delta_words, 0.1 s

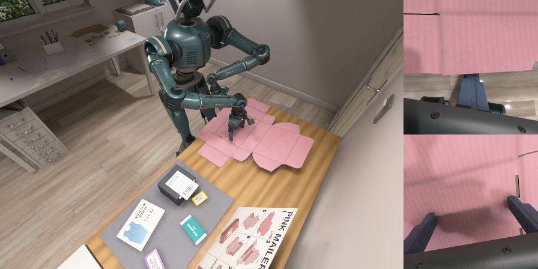R 182 785 687, 7 100 -5, -61 0 -79, 109. L 117 822 903, 31 86 -40, -80 0 -61, 0. Base. Camera 1621, -1 76 65, 100 1 0

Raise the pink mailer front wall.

R down 17 tipaway 0 open 1 L right 7 up 19 near 5 tipaway 0 B500500500
